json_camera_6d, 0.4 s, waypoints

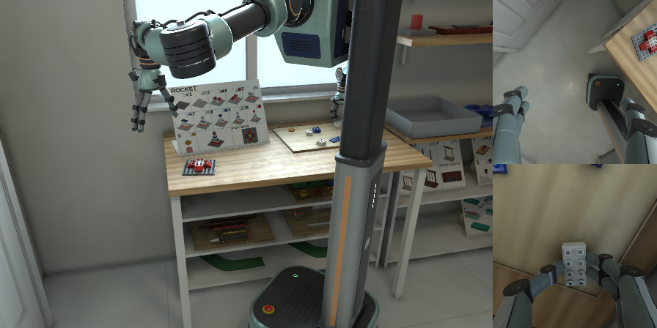R 469 -215 2012, 1 90 43, -65 -32 69, 28, tips 0 -23 146, 12 22 147, -12 22 147. L -256 -130 1163, 1 90 43, 55 -36 75, 126, tips 0 75 145, 12 -74 147, -12 -74 147. Base. Camera 717, -1 -90 -43
{"right": {"position": [0.469, -0.215, 2.012], "rotation": [-0.757, 0.291, -0.585, -0.653, -0.320, 0.686], "gripper": 0.028, "thumb": [0.000, -0.023, 0.146], "index": [0.012, 0.022, 0.147], "middle": [-0.012, 0.022, 0.147]}, "left": {"position": [-0.256, -0.130, 1.163], "rotation": [-0.835, -0.228, 0.500, 0.549, -0.364, 0.752], "gripper": 0.126, "thumb": [0.000, 0.075, 0.145], "index": [0.012, -0.074, 0.147], "middle": [-0.012, -0.074, 0.147]}, "base": [0.000, 0.000, 0.000]}

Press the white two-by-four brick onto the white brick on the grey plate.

{"right": {"position": [0.418, -0.265, 1.977], "rotation": [-0.757, 0.290, -0.586, -0.654, -0.319, 0.686], "gripper": 0.010, "thumb": [0.000, 0.011, 0.128], "index": [0.012, -0.006, 0.134], "middle": [-0.012, -0.006, 0.135]}, "left": {"position": [-0.256, -0.130, 1.163], "rotation": [-0.835, -0.230, 0.499, 0.550, -0.364, 0.752], "gripper": 0.126, "thumb": [0.000, 0.075, 0.145], "index": [0.012, -0.074, 0.147], "middle": [-0.012, -0.074, 0.147]}, "base": [0.000, 0.000, 0.000]}
